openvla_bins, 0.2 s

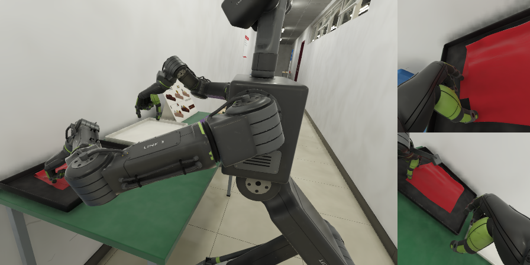R -204 -67 852, -6 94 33, -98 -13 18, 43, tips 16 7 125, 15 86 126, 6 43 74, -10 40 66, -21 39 60. L -462 166 738, -4 91 42, 100 2 6, 50, tips 15 -2 124, 15 -90 126, 6 -44 75, -10 -40 66, -21 -39 60. Base. Camera 1235, 6 -94 -33

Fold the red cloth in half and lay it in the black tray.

128 128 128 128 128 128 113 128 128 128 128 128 128 128 128 128 128 128 128 128 128 128 128 133 131 128 128 128 132 128 128 128 128 128 128 128 128 128 128 128 128 128 128 128 128 128 128
